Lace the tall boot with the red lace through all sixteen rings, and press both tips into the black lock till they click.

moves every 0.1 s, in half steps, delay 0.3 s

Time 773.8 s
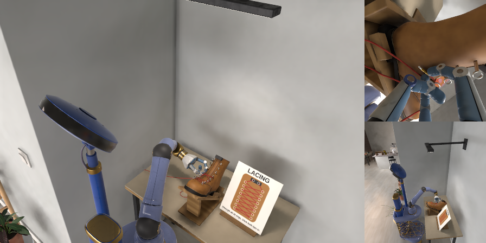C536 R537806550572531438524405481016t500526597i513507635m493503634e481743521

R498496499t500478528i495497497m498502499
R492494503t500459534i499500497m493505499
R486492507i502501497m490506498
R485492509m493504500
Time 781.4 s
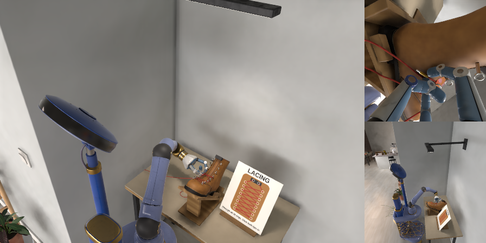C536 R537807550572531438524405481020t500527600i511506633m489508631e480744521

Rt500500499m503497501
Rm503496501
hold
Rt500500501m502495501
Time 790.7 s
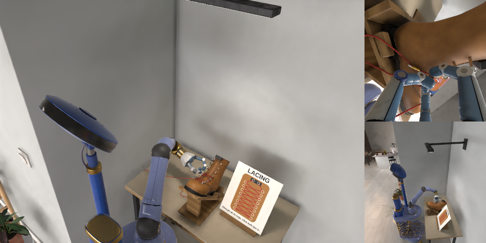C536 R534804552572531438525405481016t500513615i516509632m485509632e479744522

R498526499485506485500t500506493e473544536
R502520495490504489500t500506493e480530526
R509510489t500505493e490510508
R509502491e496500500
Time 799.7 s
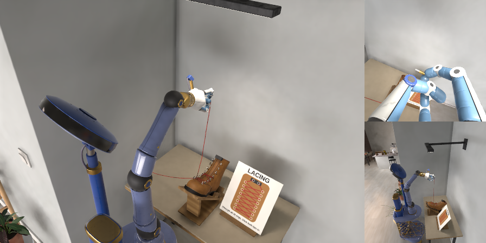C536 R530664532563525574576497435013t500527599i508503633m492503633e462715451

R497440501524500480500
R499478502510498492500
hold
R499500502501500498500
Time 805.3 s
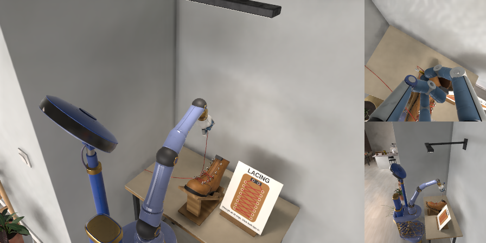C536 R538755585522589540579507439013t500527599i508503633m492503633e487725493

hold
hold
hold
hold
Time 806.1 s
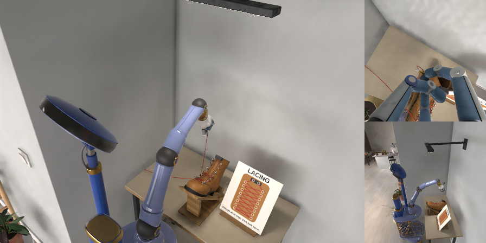C536 R538755585522589540579507439013t500527599i508503633m492503633e487725493

hold
hold
R496500498
R484502486494500504500
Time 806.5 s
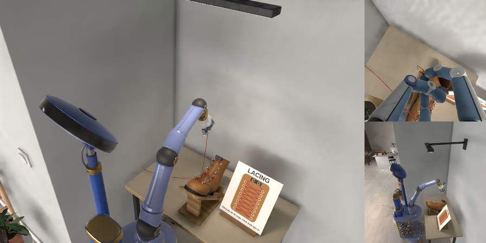C536 R538755585522589540579507439013t500527599i508503633m492503633e487725493

R469504471489500506500
R453506457482500510500
R444508449480500511500
R441510445477500512500
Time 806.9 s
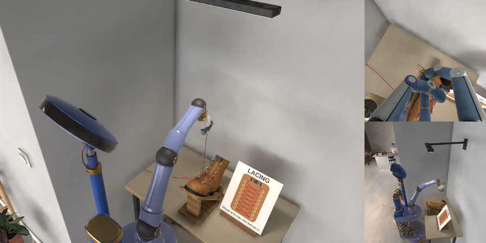C536 R535756583520591536579507439013t500527599i508503633m492503633e486724492

R440510444476500514500
R440510444476500514500
R440510444476500514500
R441514445474500515500
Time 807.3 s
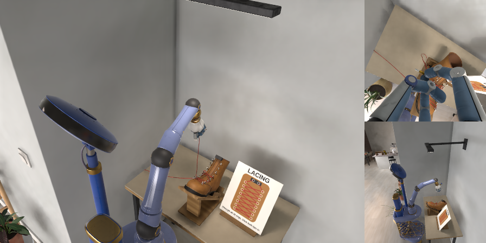C536 R522758571513597522578504438013t500527599i508503633m492503633e481721487

R448522446474500515500
R470542454480500511500
R493560462488500508500
R515572476
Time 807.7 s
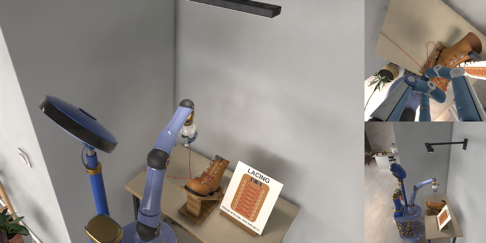C536 R509763558503600504578500438013t500527599i508503633m492503633e478719483

R528570486
R526558492
R520540494
R511520496
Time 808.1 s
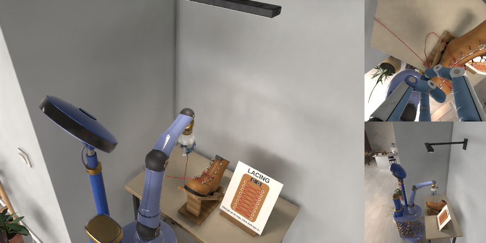C536 R511776553500600500578500438013t500527599i508503633m492503633e477718480

R503506499500500500500
R500500500
hold
hold
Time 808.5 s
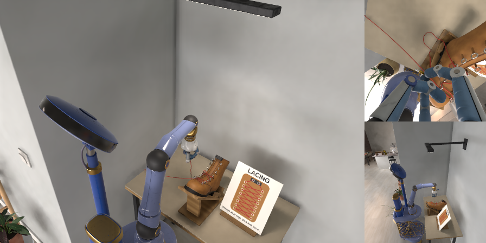C536 R514782553500600500578500438013t500527599i508503633m492503633e478718480

hold
hold
hold
hold
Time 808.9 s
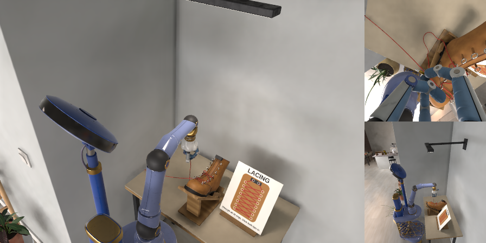C536 R514782553500600500578500438013t500527599i508503633m492503633e478718480

hold
hold
hold
hold
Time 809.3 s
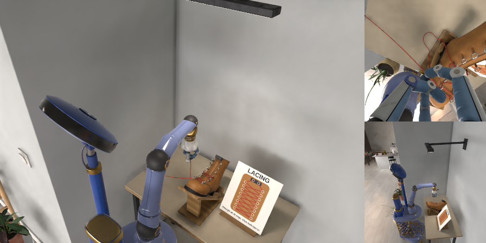C536 R514782553500600500578500438013t500527599i508503633m492503633e478718480

hold
hold
hold
hold
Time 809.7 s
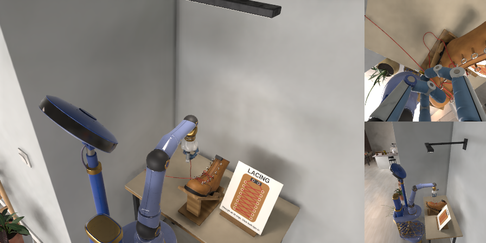C536 R514782553500600500578500438013t500527599i508503633m492503633e478718480

hold
hold
R520514496
R540530489
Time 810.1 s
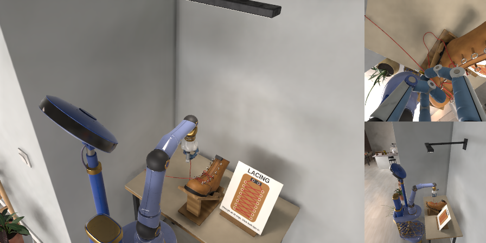C536 R514782553500600500578500438013t500527599i508503633m492503633e478718480

R557540482499500502500
R563540476
R560532468
R554518463
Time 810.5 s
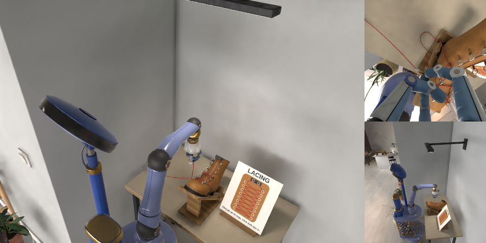C536 R521787550499600500578500438013t500527599i508503633m492503633e480719481

R549508460
R547506464
R544504476508500493500
R538502489515500485500
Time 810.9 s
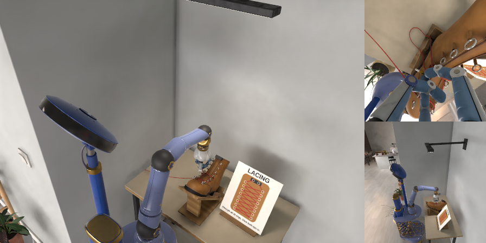C536 R534792542499600500578501438013t500527599i508503633m492503633e484719481

R529498500529500476500
R524496511538500469500
R519496515537500471500
R517498516531500475500
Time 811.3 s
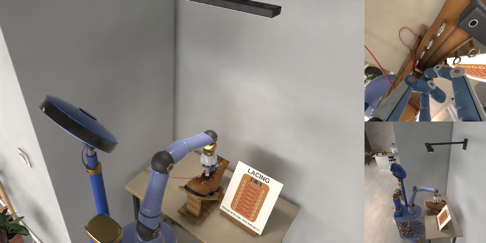C536 R542792541509599511578500438013t500527599i508503633m492503633e481718475

R511504518521500483500
R504508515511500490500
R502508510
R501502503503500499500
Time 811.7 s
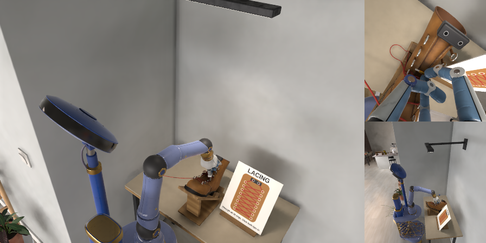C536 R546792545526591533578500438013t500527599i508503633m492503633e475716468

R500500500
hold
hold
hold
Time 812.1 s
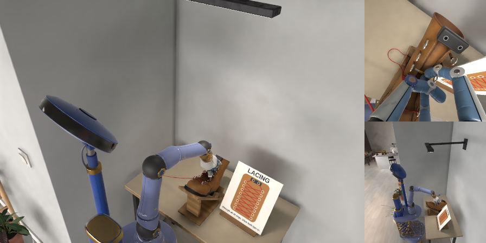C536 R546793546527590534578500438013t500527599i508503633m492503633e475716468

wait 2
R497498501
R495496502
R491496505
R493498506
R493502506
R496504505
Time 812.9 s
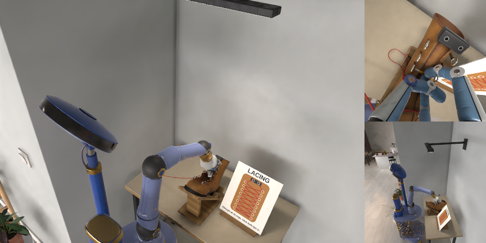C536 R546793546527590534578500438013t500527599i508503633m492503633e475716468

R496500505
R497496503
R497498503
R497502503
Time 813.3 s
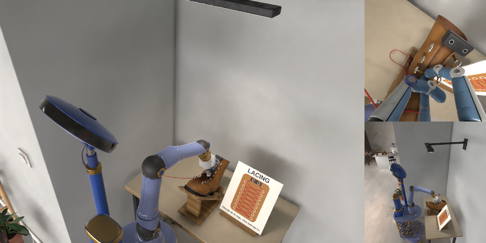C536 R544793547527590534578500438013t500527599i508503633m492503633e475716468

R496502505
R496500505
R493500506
R492502507
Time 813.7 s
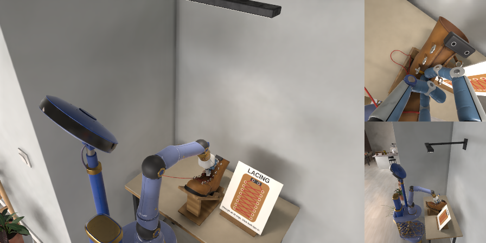C536 R543793548527590534578500438013t500527599i508503633m492503633e475716468

R493502506
R496500505
hold
R499500502
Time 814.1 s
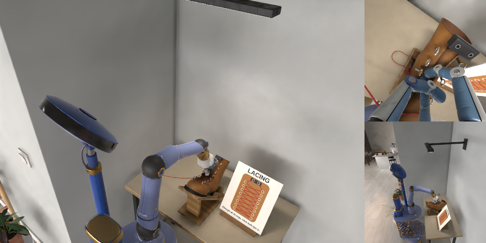C536 R542793549527590534578500438013t500527599i508503633m492503633e475716468

hold
hold
hold
hold
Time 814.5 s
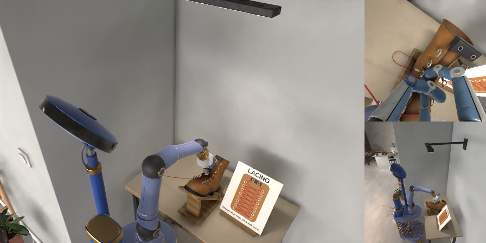C536 R542793550527590534578500438013t500527599i508503633m492503633e475716468

R497500501
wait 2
R497500503
hold
R500500500t500500499
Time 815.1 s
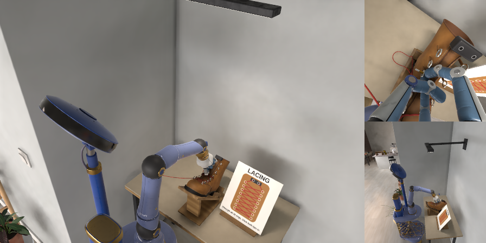C536 R542793550527590534578500438013t500527599i508503633m492503633e475716468

hold
hold
Rt500500501
Rt500500502
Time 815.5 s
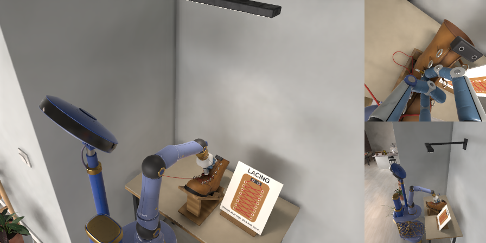C536 R541793550527590534578500438014t500527598i508504633m492504633e475716468

hold
hold
Rt500490513i498500500m502500500
Rt500463532i503503500m497503500
Rt500459529i508506499m491506499
